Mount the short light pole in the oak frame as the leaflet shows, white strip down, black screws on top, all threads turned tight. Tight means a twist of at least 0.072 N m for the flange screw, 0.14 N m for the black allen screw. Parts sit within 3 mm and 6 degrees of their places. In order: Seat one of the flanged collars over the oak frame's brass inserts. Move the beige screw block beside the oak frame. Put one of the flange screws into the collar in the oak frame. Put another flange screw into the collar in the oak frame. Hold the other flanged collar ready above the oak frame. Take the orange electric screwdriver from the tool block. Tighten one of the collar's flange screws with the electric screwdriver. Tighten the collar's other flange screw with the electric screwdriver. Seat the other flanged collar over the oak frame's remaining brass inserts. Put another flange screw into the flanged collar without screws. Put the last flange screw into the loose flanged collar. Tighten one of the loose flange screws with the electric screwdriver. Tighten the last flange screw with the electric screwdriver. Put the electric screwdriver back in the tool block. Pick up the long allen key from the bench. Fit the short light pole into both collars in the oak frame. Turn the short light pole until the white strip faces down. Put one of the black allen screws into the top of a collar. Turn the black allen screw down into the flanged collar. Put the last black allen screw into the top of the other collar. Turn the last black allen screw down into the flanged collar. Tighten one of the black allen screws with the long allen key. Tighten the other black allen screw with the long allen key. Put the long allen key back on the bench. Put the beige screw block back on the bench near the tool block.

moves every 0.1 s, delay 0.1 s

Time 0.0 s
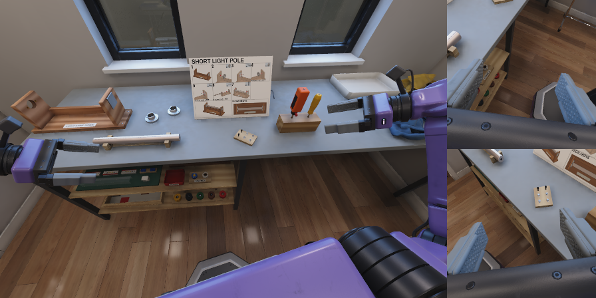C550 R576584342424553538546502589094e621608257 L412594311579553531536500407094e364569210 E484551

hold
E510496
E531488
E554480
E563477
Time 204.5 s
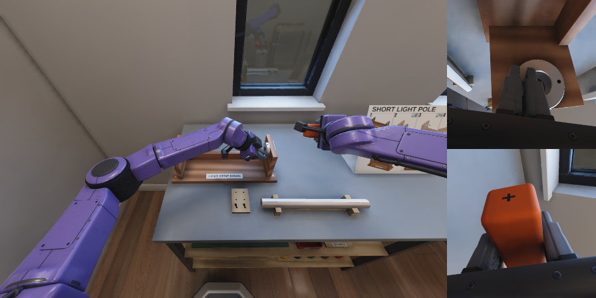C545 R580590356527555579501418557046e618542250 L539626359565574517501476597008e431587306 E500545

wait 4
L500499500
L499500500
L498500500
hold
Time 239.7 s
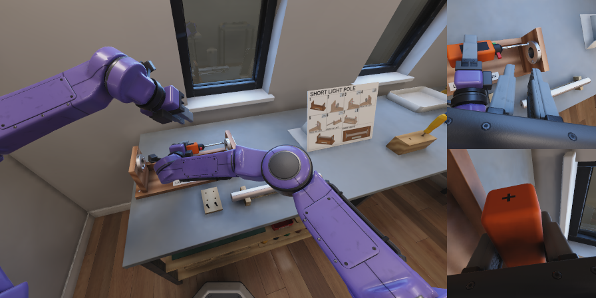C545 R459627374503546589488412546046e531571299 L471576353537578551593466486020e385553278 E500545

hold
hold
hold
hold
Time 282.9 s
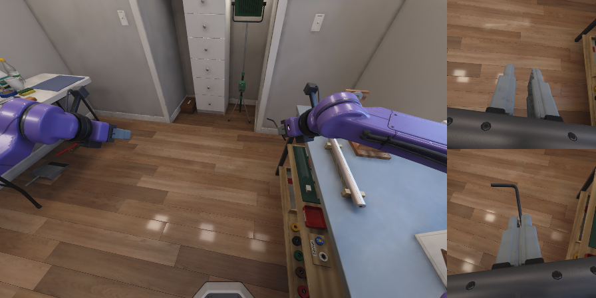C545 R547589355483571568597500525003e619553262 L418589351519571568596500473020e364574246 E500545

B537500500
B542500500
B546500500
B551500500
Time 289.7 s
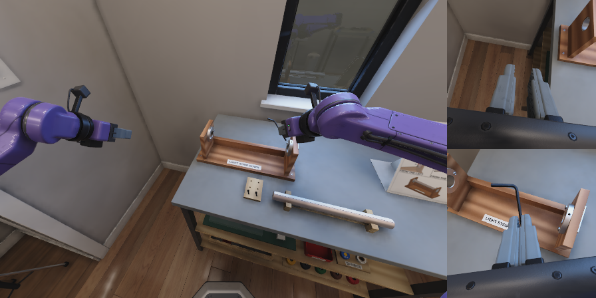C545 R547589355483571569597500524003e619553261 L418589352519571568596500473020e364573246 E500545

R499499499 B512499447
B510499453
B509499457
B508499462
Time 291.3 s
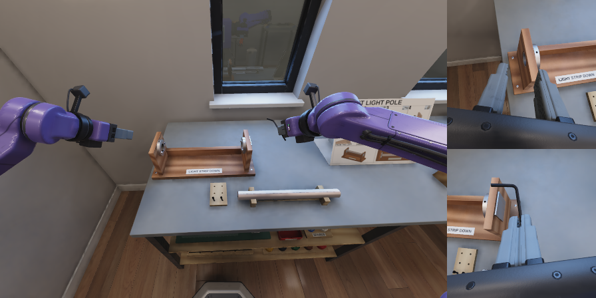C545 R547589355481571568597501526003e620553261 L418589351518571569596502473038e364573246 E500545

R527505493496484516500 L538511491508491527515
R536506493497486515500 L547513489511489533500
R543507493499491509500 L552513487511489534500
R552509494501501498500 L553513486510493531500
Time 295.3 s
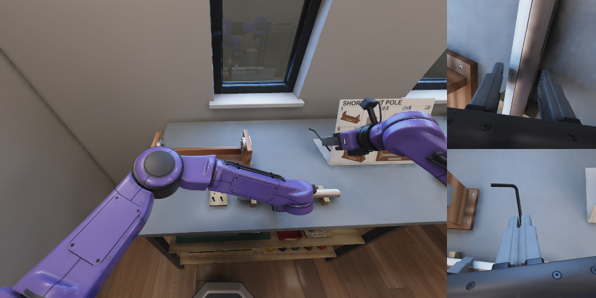C545 R584596349483571568597500524003e631577239 L543647327499587550501550413046e464573300 E500545

L500505503
L500502501
hold
hold
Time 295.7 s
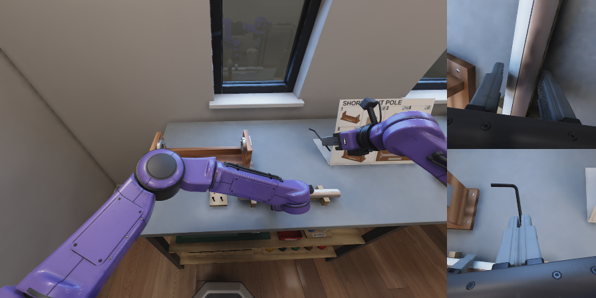C545 R584596349483571568597500524003e631577239 L543649329499587550501550413046e464575300 E500545

L500500500500500500460
L500500500500500500460
L500500500500500500466
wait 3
L500496500
L500490500
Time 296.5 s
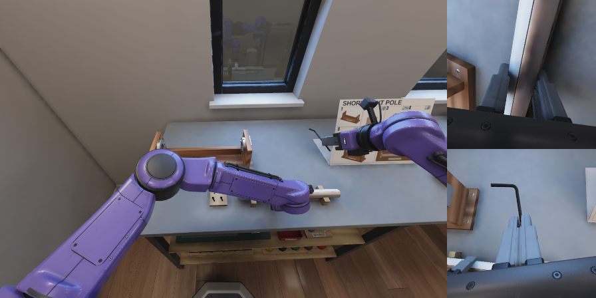C545 R584596349483571568597500524003e631577239 L543649329499587550502550413033e464575300 E500545

L499476500500500499500
L497465500e487485503
L488458502500501496500e475479506
L477459504501502494500e461480509
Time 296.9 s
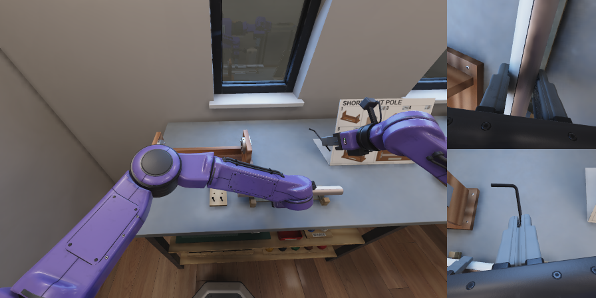C545 R584596349483571568597500524003e631577239 L543642329499587550501550413033e462571300 E500545

L463466508501504491500e442483511
L453473510501505489500
L446478511500505487500
L444480511500505487500
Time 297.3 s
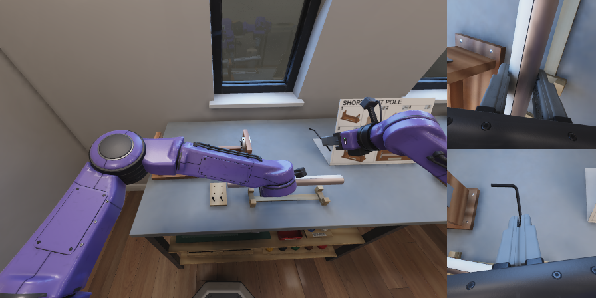C545 R584596349483571568597500524003e631577239 L531629331511586550502550414033e443565304 E500545

L443481511500505487500
L443481512501504487500
L443481512501503489500
L442481511500501492500
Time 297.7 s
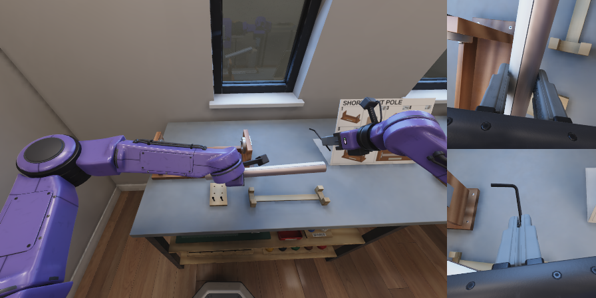C545 R584596349483571568597500524003e631577239 L510621336529582549504550414033e411567301 E500545

L440482511499499498500e446504467
L439482512499496503500
L438483512499494506500
L438482512499492508500
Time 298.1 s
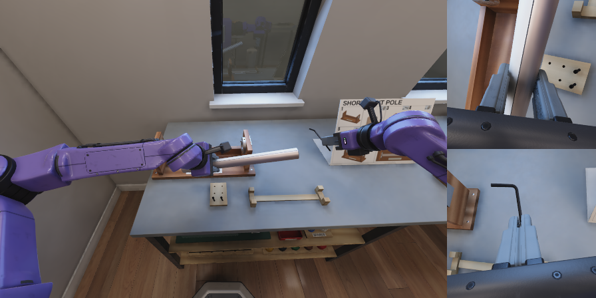C545 R584596349483571568597500524003e631577239 L488614341532581549507550414033e390569289 E500545

L437482512499492508500
L437482512499492509500
L437482512499492508500
L437482511498492509500
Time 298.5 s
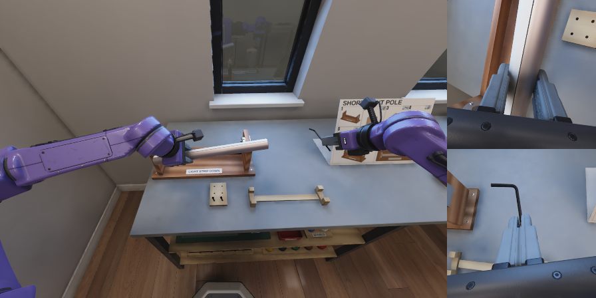C545 R584596349483571568597500524003e631577239 L465608345519584551509550414033e380565279 E500545

L437481511498492508500e486499478
L438482511499492509500e487502480
L440482511499492508500e490501483
L444483511499493508500
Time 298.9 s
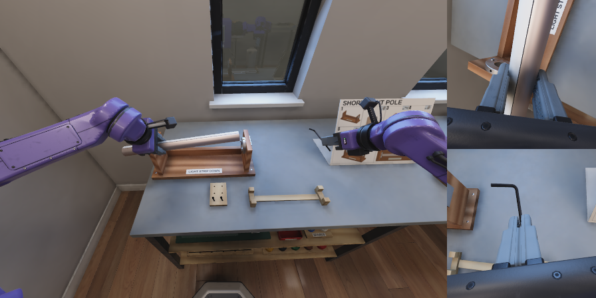C545 R584596349483571568597500524003e631577239 L442601350504586550512550414033e374564270 E500545

L456487508499494506500
L469491506500496504500
L484495503
hold
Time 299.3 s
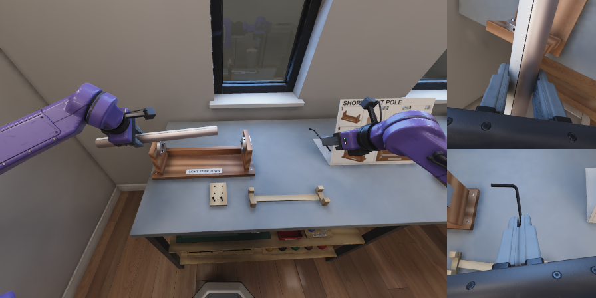C545 R584596349483571568597500524003e631577239 L425596353493587549514550414033e372564266 E500545

L499499500
hold
hold
L497500500501502496500
L494502501501505491500
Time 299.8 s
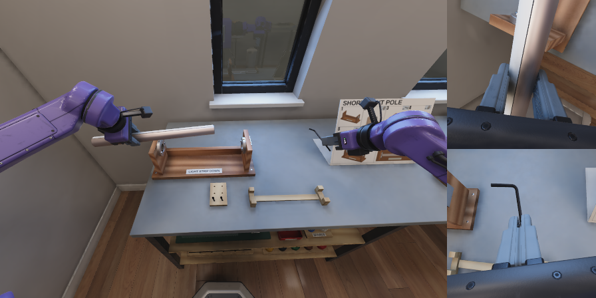C545 R584596349483571568597500524003e631577239 L423596354492587549514550414033e372564265 E500545

L488505503502510484500
L483507505503514478500
L479508505504516473500
L476507505505516472500
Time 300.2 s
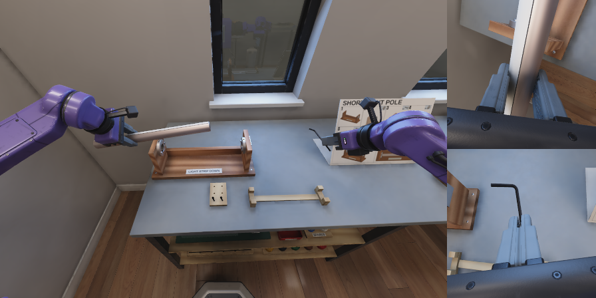C545 R584596349483571568597500524003e631577239 L419598355513585550512549414033e368569258 E500545

L472508506505514475500
L467509507504512481500
L459513509502506492500
L450516510501500502500
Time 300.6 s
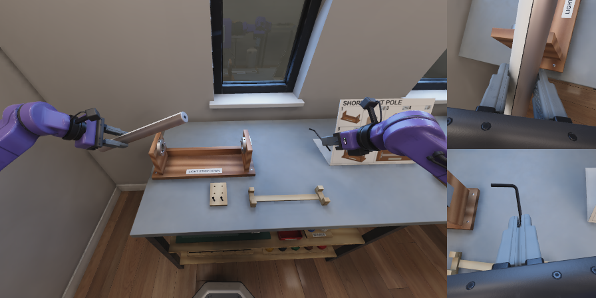C545 R584596349483571568597500524003e631577239 L409601357549573548511550414033e365575250 E500545

L443520511499495511500
L439522511498493515500
L437522512498492518500
L435522512498492518500
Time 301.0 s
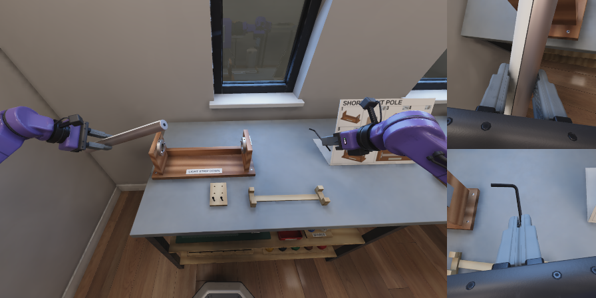C545 R584596349483571568597500524003e631577239 L389608361541577549508551414033e365576251 E500545

L435521512499492518500
L437521511499492518500
L445520510499492517500
L456518509499493514500
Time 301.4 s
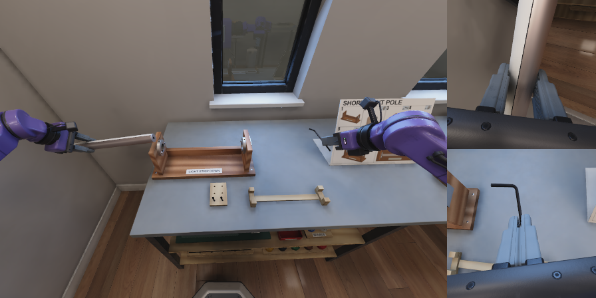C545 R584596349483571568597500524003e631577239 L365617366517585551505551414033e366575255 E500545

L477516507499496510500
L495514504499497506500
L508510502500499503500
L510505500
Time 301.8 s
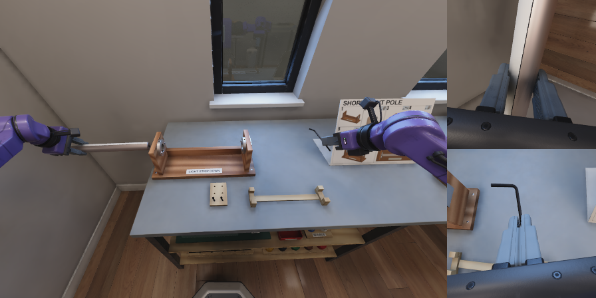C545 R584596349483571568597500524003e631577239 L354624369501587550503550413033e368575259 E500545

L507502499
hold
hold
L501499500
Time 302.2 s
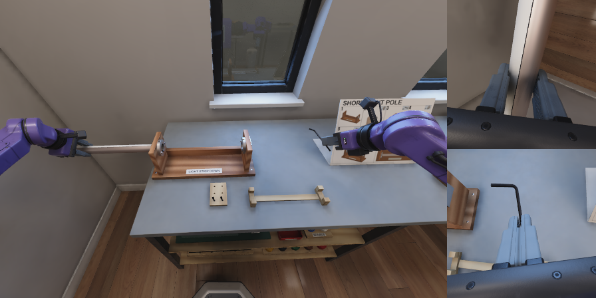C545 R584596349483571568597500524003e631577239 L356626369500587550502550413033e367575259 E500545

hold
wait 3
L502499500
L504499500
L506498500
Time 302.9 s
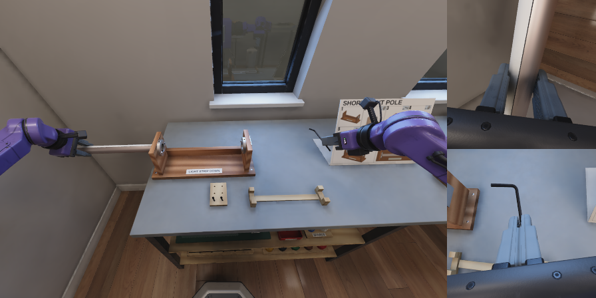C545 R584596349483571568597500524003e631577239 L357626369500587550503550413033e367575259 E500545

L506498500
L506498500
L506499500
L507499500
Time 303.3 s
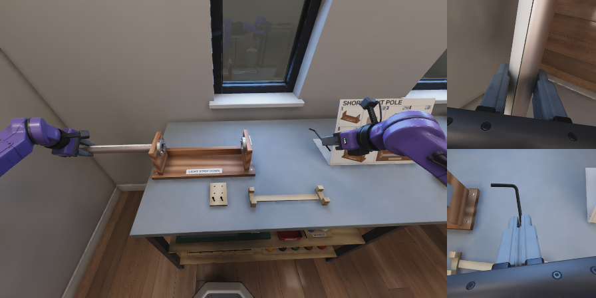C545 R584596349483571568597500524003e631577239 L359626370500587550503550413033e367575259 E500545

L507499500
L508499500
L500499500
hold
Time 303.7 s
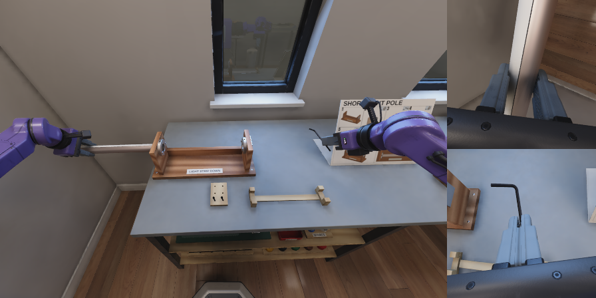C545 R585596349483571568597500524003e632577239 L360626370499586550503550414033e368575259 E500545

L500498500
hold
hold
hold
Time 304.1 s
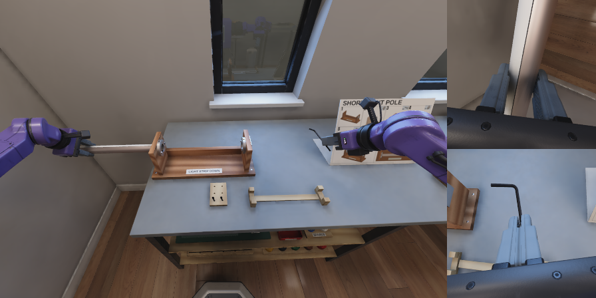C545 R584596349483571568597500524003e631577239 L359626370500587550503550413033e367575259 E500545

hold
L503499500
hold
hold
L503499501
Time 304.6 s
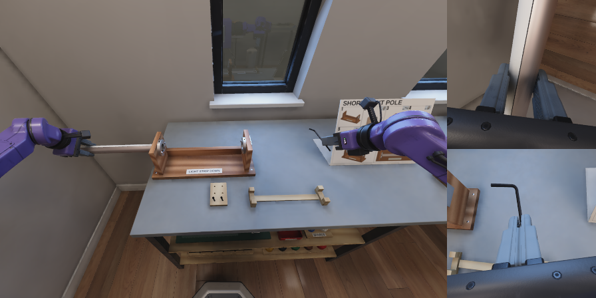C545 R585596349483571568597500524003e631577239 L359626370500587550503550413033e368575259 E500545

L504498501
L504498500
hold
L504499500
L504500501
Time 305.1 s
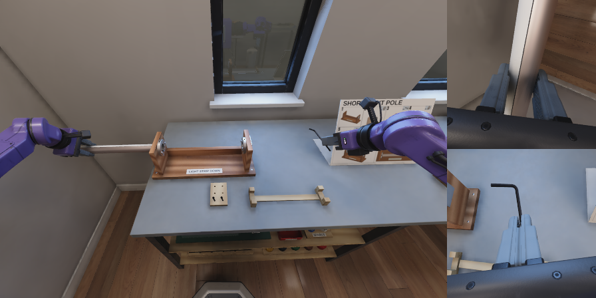C545 R585596349483571568597500524003e631577239 L360626370500587550503550413033e368575259 E500545

hold
hold
L504498502
L504497502
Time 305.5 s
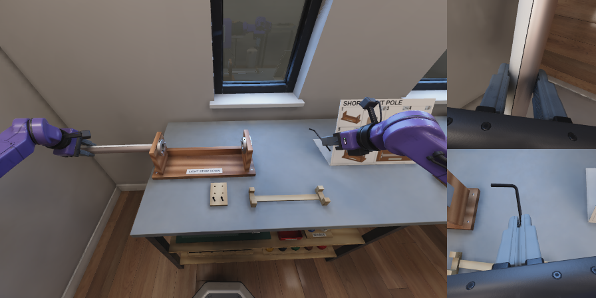C545 R585596349483571568597500524003e631577239 L360626370500587550503550414033e368575259 E500545

L505497501
L504497500
L504498499
L504498498
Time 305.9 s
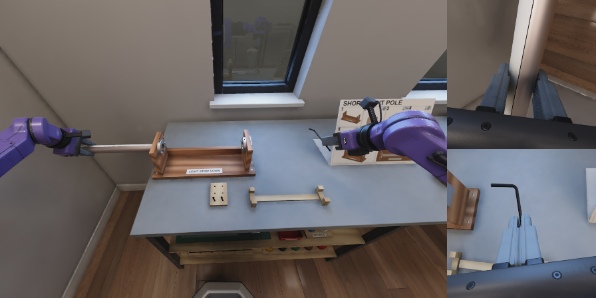C545 R585596349483571568597500524003e631577239 L360626370500587550502550413033e368575259 E500545

L505499498
L505500499
L504501500
L504501500
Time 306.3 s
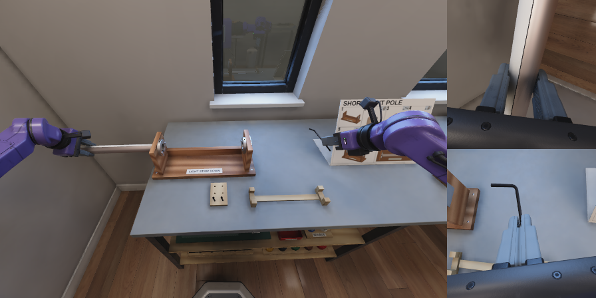C545 R585596349483571568597500524003e632577239 L360626369499586550503550414033e368575258 E500545

L505501501
L505500501
L504499502
L504499502
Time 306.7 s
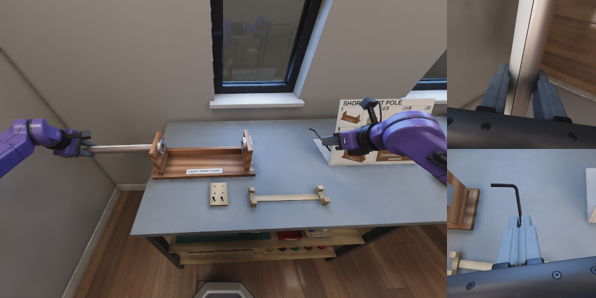C545 R585596349483571568597500524003e632577239 L360626370500586550503550414033e368575258 E500545

L504499503
hold
L504497502
hold
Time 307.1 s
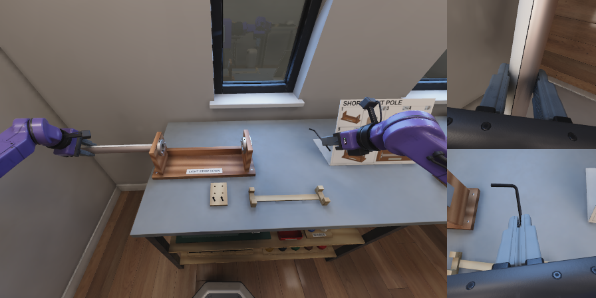C545 R585596349483571568597500524003e631577239 L360626370500587550503550414033e368575259 E500545

hold
L504497501
hold
L504496500
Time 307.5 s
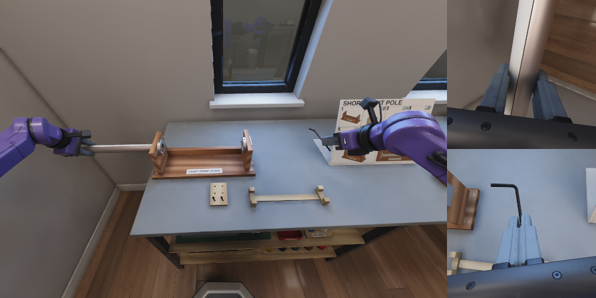C545 R585596349483571568597500524003e631577239 L360626370500587550502550413033e368575259 E500545

hold
L504497499
L504498498
L504499498
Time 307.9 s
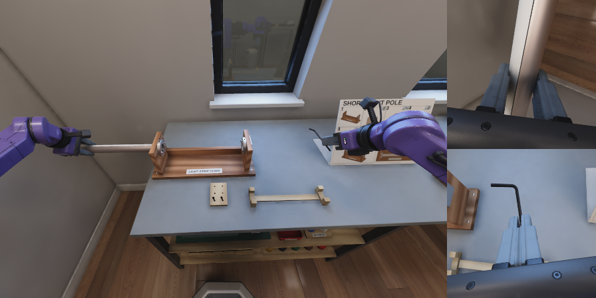C545 R585596349483571568597500524003e631577239 L359625370499587550502550413033e368575259 E500545

L504498499
L505498501
hold
hold
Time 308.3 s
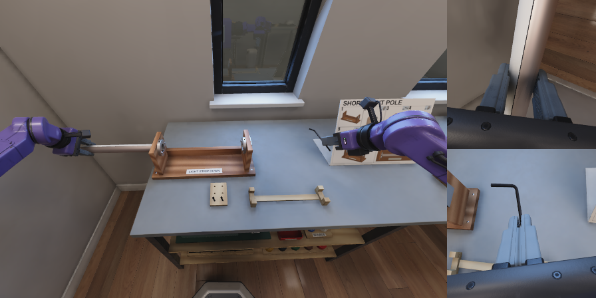C545 R585596349483571568597500524003e631577239 L359625370499587550502550413033e368575259 E500545

L506498500
L505499499
L505499498
L505499499
L505498500
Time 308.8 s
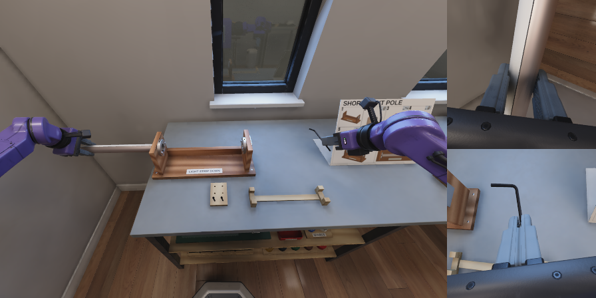C545 R585596349483571568597500524003e631577239 L360625370499587550503550414033e368575258 E500545

hold
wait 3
L505500498
hold
L505501498
